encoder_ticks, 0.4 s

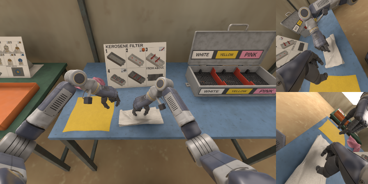R joints 5 45 -29 61 55 -90 -70, 527 -15 20, 0 0 -100, -8 100 0, 22, tips 15 21 124, 15 73 125, 7 44 74, -10 40 66, -22 39 59. L joints 43 59 -66 84 78 -79 -40, 524 136 103, 0 0 -100, -35 94 0, 18, tips 15 -24 124, 15 -70 126, 6 -44 74, -10 -40 66, -22 -39 59. Torso joints 554. Base. Head 0 45. Camera 116 1 617, 70 0 -71, 0 -100 0
2100,2562,1723,2741,2678,1026,1247,22,15,21,124,15,73,125,7,44,74,-10,40,66,-22,39,59,2534,2720,1302,2998,2939,1153,1594,18,15,-24,124,15,-70,126,6,-44,74,-10,-40,66,-22,-39,59,554,0,0,2048,2047,2561

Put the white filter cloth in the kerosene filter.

2100,2558,1722,2735,2676,1034,1239,22,15,21,124,15,72,125,7,44,73,-10,40,66,-21,39,59,2533,2720,1302,2997,2939,1153,1594,17,15,-24,124,15,-69,126,6,-44,74,-10,-40,66,-21,-39,59,554,0,0,2048,2046,2561
